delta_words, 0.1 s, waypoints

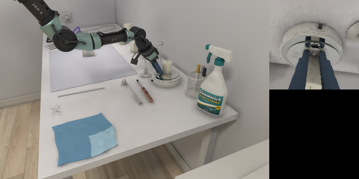R 111 451 885, 44 87 22, -46 0 89, 19. Camera 508, -2 53 85, 100 3 0

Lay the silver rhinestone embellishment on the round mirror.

R down 3 away 1 cw 1 close 19
